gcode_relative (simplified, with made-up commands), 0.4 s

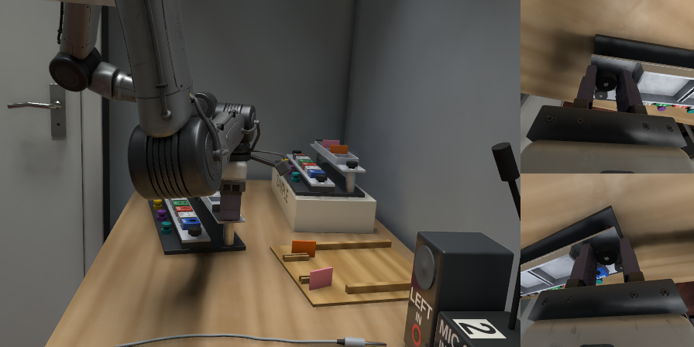R 271 42 81, 0 0 -100, -29 -96 0, 34. L 289 369 81, 0 0 -100, -8 -100 0, 30. Camera -14 -864 362, 35 91 -21, 94 -34 6

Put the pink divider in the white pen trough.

T1 G91 G1 X-0.4 Y0.1 Z3.5
T2 G91 G1 X-0.1 Y-0.6 Z3.5 A0.1 B0.2 C0.2 S39.3
